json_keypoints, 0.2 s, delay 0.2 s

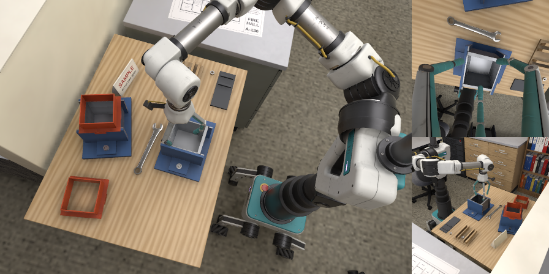R 530 2 156, 0 -1 -100, -25 -97 1, 89, tips 0 -51 200, 44 25 199, -44 26 200. Base. Camera 421 320 987, 2 -37 -93, -95 -31 10
{"arm": {"points": [530.5, 3.7, 276.0, 543.4, 55.1, 155.2, 516.5, -50.9, 156.8], "thumb": [0.0, -51.5, 199.8], "index": [43.9, 25.4, 199.5], "middle": [-44.2, 25.7, 199.5]}, "base": [0.0, 0.0, 0.000]}

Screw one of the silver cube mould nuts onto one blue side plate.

{"arm": {"points": [556.7, -105.5, 278.7, 580.0, -41.1, 165.8, 529.6, -138.1, 153.6], "thumb": [0.0, -51.7, 199.8], "index": [44.2, 25.7, 199.5], "middle": [-44.4, 26.0, 199.5]}, "base": [-0.1, 0.0, 0.000]}
